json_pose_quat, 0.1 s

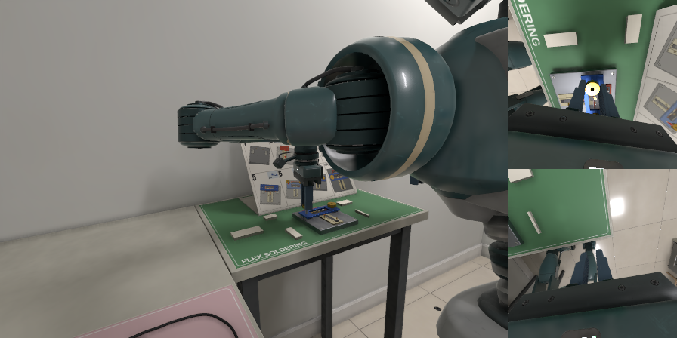R 308 -172 956, -1 0 -100, 17 -98 0, 15. L 375 146 905, 0 0 -100, 99 -15 0, 24. Base. Camera -232 440 1161, 95 -22 -21, -24 -97 -6
{"right": {"position": [0.308, -0.172, 0.956], "rotation": [0.001, 0.996, 0.087, -0.003], "gripper": 0.015}, "left": {"position": [0.375, 0.146, 0.905], "rotation": [0.001, -0.757, -0.653, 0.001], "gripper": 0.024}, "base": [0.000, 0.000, 0.000]}

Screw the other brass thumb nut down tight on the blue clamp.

{"right": {"position": [0.308, -0.172, 0.957]}, "left": {"position": [0.375, 0.147, 0.903], "gripper": 0.000}}
